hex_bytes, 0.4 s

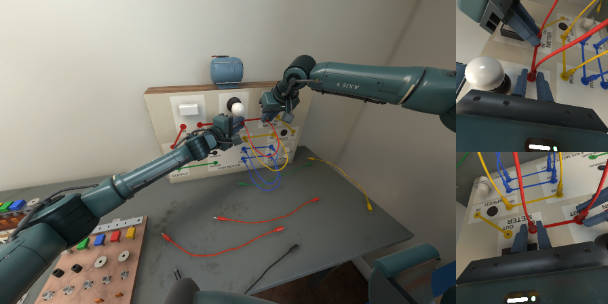R 148 225 542, -15 81 57, -97 0 -24, 19. L 45 234 520, 63 -1 78, 1 100 0, 19. Base. Head -14 35. Camera 495, 0 57 82, 100 0 0

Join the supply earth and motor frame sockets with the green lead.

87A80176C800800800D32871809767800800800D32800800800800800
